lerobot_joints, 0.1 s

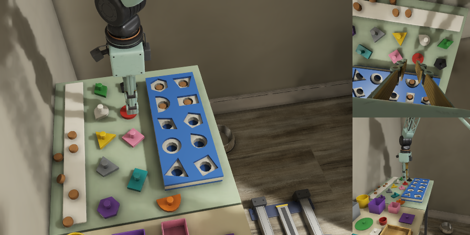R joints 43 45 96 2 37 -44, 646 -553 863, 3 0 -100, -1 -100 0, 34. Torso joints 92. Camera 639 133 1644, -11 -61 -79, -98 19 0
{"j1.pos": 42.5, "j2.pos": 45.5, "j3.pos": 96.5, "j4.pos": 2.3, "j5.pos": 36.8, "j6.pos": -44.0, "grip.pos": 19, "t1.pos": 91.7}

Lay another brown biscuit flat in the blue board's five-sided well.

{"j1.pos": 39.6, "j2.pos": 47.5, "j3.pos": 91.4, "j4.pos": 2.8, "j5.pos": 39.0, "j6.pos": -41.4, "grip.pos": 19, "t1.pos": 91.7}
